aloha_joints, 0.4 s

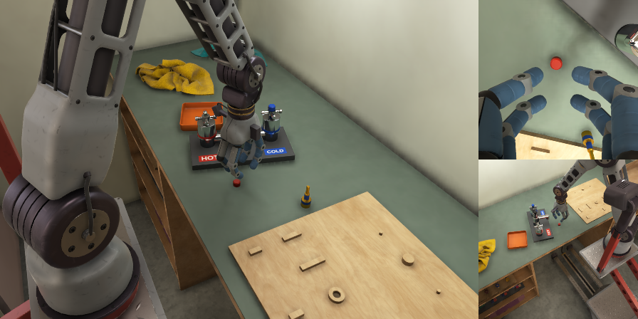R joints -24 23 127 0 30 4, 674 170 71, 0 0 -100, 94 34 -1, 30, tips 19 -23 146, 18 23 146, -18 22 147, -18 -23 147. Torso joints 393. Base. Camera 348 -484 690, 34 69 -64, 90 -44 -1
[-0.416, 0.395, 2.225, 0.000, 0.527, 0.073, 0.24, 0.019, -0.023, 0.146, 0.018, 0.023, 0.146, -0.018, 0.022, 0.147, -0.018, -0.023, 0.147, 0.393, 0.000, 0.000, 0.000]

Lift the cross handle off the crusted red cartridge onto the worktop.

[-0.551, 0.321, 2.100, 0.002, 0.728, 0.207, 0.24, 0.018, -0.024, 0.146, 0.018, 0.023, 0.146, -0.018, 0.023, 0.146, -0.018, -0.023, 0.147, 0.393, 0.000, 0.000, 0.000]
